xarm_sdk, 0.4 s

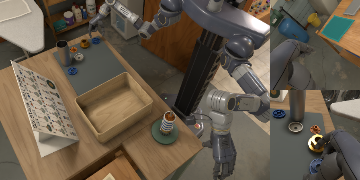R 331 -573 88, 22 38 -90, 87 -50 0, 42, tips 15 7 124, 15 86 125, 6 43 74, -10 40 66, -22 39 60. L 556 436 331, -1 0 -100, -50 -87 0, 96, tips 15 12 123, 21 -106 124, 4 -106 125, -13 -107 122, -28 -104 102. Base. Camera 965 438 1126, -42 -41 -81, -74 67 5
right.set_servo_cartesian([330.8, -573.4, 88.3, 180.0, -25.8, 60.1])
right.set_gripper_position(374)
right.move_thumb(14.8, 7.5, 124.1)
right.move_index(14.9, 86.0, 125.1)
right.move_middle(6.3, 43.3, 74.2)
right.move_ring(-10.2, 40.2, 65.8)
right.move_little(-21.7, 39.5, 59.6)
left.set_servo_cartesian([556.5, 436.4, 330.8, 179.8, 0.3, -29.8])
left.set_gripper_position(850)
left.move_thumb(15.1, 12.0, 123.1)
left.move_index(21.1, -105.7, 124.2)
left.move_middle(4.0, -106.2, 125.3)
left.move_ring(-12.5, -106.9, 121.6)
left.move_little(-28.1, -104.4, 102.2)
base.move(0.0, 0.0, 0.0)

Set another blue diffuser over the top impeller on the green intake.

right.set_servo_cartesian([323.5, -611.5, 75.4, 180.1, -25.3, 59.0])
right.set_gripper_position(372)
right.move_thumb(14.6, 7.9, 124.0)
right.move_index(14.9, 86.2, 125.1)
right.move_middle(6.4, 43.4, 74.3)
right.move_ring(-10.3, 40.1, 65.7)
right.move_little(-21.5, 39.5, 59.7)
left.set_servo_cartesian([556.1, 436.2, 331.3, 179.8, 0.3, -29.8])
